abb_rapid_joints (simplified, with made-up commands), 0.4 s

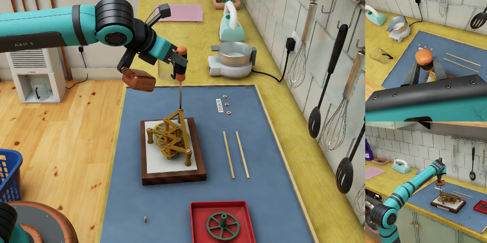R joints -4 -11 97 31 52 137, 676 131 260, 64 44 -63, 59 -80 3, 32. Camera 654 -714 694, 3 79 -61, 100 -4 1
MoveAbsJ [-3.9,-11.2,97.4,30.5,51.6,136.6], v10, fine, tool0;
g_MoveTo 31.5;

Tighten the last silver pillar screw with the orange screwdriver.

MoveAbsJ [-6.8,-12.1,98.2,20.7,47.3,150.7], v100, fine, tool0;
g_MoveTo 0.0;
